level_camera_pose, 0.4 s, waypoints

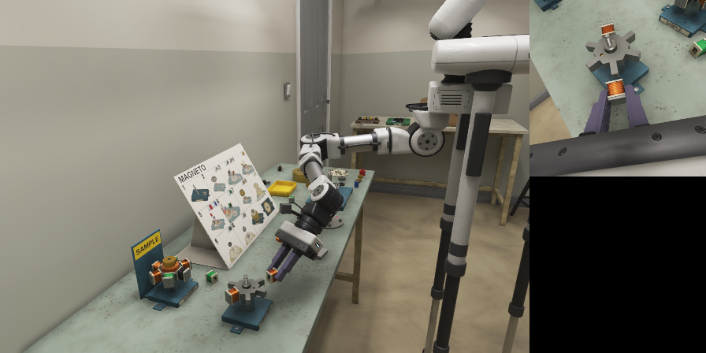R 8 478 712, -61 64 -46, -60 0 80, 21. Base. Camera 551, -1 31 95, 100 4 0
R502619428439564454440500580021 B500500500

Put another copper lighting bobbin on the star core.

R501620428439564454440500580000
